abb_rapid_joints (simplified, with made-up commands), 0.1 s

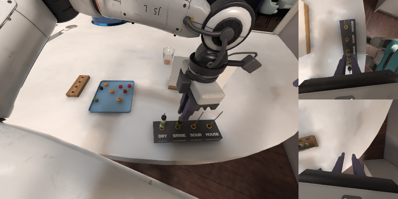R joints -66 146 60 42 115 -94 -162, 599 -395 177, 0 0 -100, -24 -97 0, 30. L joints 113 11 -99 102 -68 82 22, 365 -15 127, 0 1 -100, -91 -42 0, 18. Torso joints 400. Base. Head 20 51. Camera 142 26 444, 60 22 -77, 34 -94 0
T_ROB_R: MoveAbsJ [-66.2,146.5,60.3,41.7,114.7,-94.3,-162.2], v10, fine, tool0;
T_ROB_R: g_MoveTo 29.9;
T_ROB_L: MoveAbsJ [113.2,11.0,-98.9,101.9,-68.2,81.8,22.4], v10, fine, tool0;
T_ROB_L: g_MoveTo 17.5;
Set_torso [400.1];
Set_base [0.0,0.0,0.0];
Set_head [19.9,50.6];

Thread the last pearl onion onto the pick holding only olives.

T_ROB_L: MoveAbsJ [113.3,11.0,-98.9,101.9,-68.1,81.9,22.3], v10, fine, tool0;
T_ROB_L: g_MoveTo 29.5;
